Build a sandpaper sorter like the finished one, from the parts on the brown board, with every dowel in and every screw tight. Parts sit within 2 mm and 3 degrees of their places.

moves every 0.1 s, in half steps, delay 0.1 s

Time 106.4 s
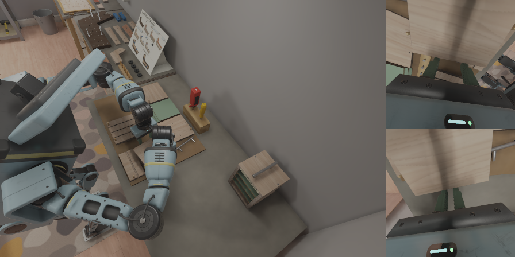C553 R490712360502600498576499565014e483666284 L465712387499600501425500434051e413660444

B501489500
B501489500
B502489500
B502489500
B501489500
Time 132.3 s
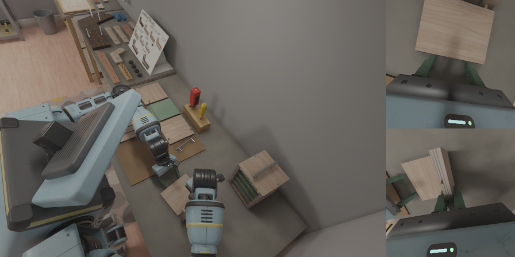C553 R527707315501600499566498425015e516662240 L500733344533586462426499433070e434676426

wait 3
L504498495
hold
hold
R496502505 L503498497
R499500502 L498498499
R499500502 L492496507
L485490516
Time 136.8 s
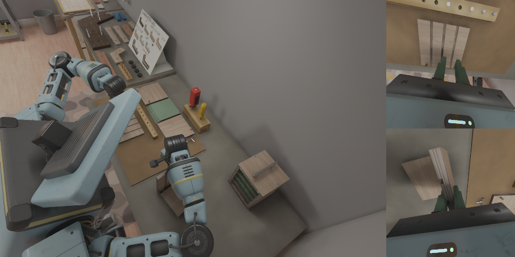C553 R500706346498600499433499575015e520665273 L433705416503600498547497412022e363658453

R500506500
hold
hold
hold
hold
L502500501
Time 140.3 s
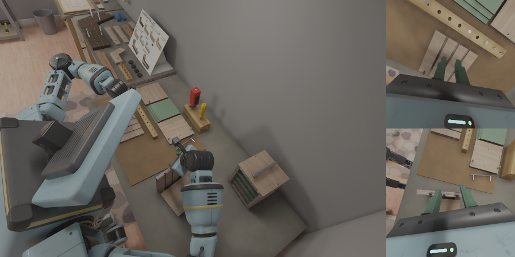C553 R501685351461579548562485577045e519664251 L437712426508599513575503434022e364660454

R503488505499538540500e496508473 L511508509505488497500e507496501
R503488505499538540500e495510475 L510508510505488497500e506494499
R503488505497536542500e496514476 L508508509507488495500
R502488504496534543500e496516479 L509508508507490495500
R502486504496534546500e495512475 L509508508505490497500
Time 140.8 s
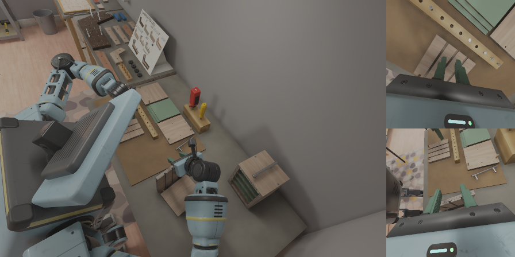C553 R502682352453564560584512553045e519667245 L440714428510598519582503442022e366660454

R502488504496532546500 L508508509505488497500
R505486504495528547500 L508508509505488497500
R505488504495526547500 L510508510505488497500
R505486504495526547500 L510508510505490497500
R503486503494524549500 L508508509505490497500
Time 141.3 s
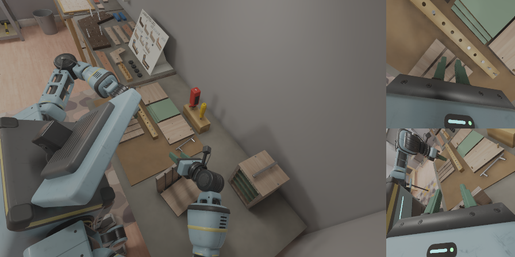C553 R503678353447543573580555525045e517672239 L443716431511596526588503452022e369660454

R505486504493522551500 L508508509505488494500
R505488504491520552500 L509508508505488494500
R505486504493518553500e497542495 L509508508505490497500
R505486504494516552500e495558496 L508508509505488497500
R506488502494514552500e493560497 L510508510505488497500
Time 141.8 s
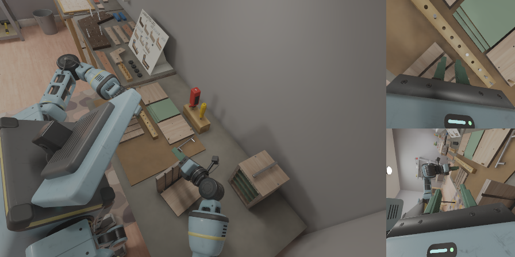C553 R504674354446522581546588508045e516681237 L445718433512594532593501462022e371661454

R506484502493512553500e492558501 L508506509505490497500
R505486504493510553500e491558505 L508508509505490497500
R505486504493508553500e489558507 L508508509505488497500
R504488501496506543500e491546505 L508506506505490497500
R503496500498502522500e495524503
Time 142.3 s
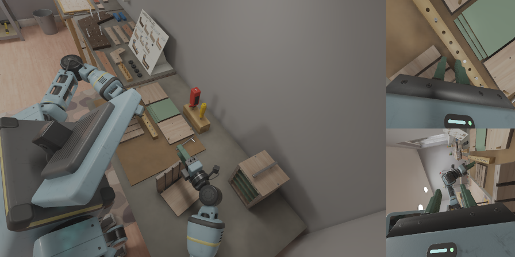C553 R505671354447502585504600500045e514693237 L447720435512592537596499471022e374661454

hold
hold
hold
hold
B499500501
B491499507
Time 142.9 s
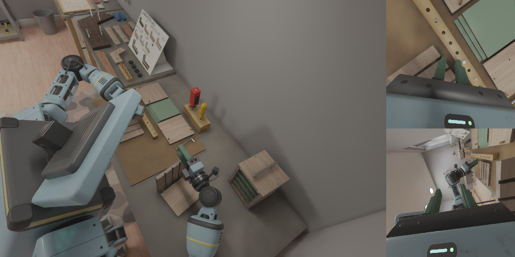C553 R506671354448500585499600499045e513696238 L447720435511592538596499472022e375661454

B476496517
B461493528
B452491535
B451491537
B457492533
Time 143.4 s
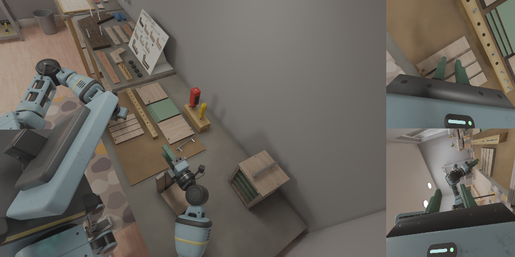C553 R485670352439500579499600499045e505696237 L419720427508592539598499482022e345661438

B469494524
L503502503 B485497511
hold
hold
hold
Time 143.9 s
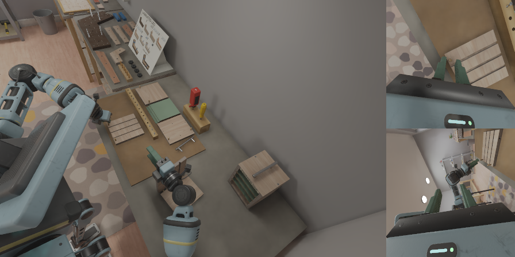C553 R477671351436500577499600499045e501696236 L407720422506592539599499487022e332661430

hold
hold
hold
hold
hold
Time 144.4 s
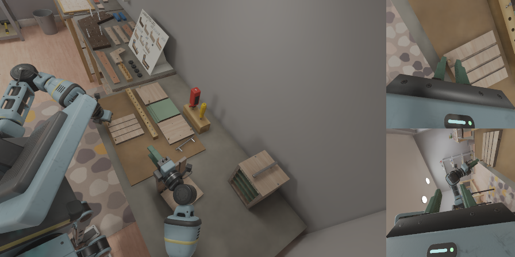C553 R477671351436500577499600499045e501696237 L407720423506592539599499487022e333661430

hold
Re498510506 L498500499
R499500502
R499500502
hold
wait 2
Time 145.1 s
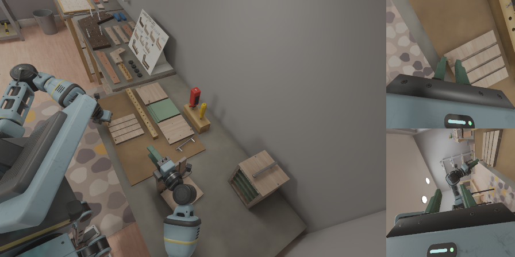C553 R477671351436500577499600499045e501697237 L407720422506592539599499487022e333661430

L500520503503500500500
L500538503
L502536501503500500500
L500524500
L500512500
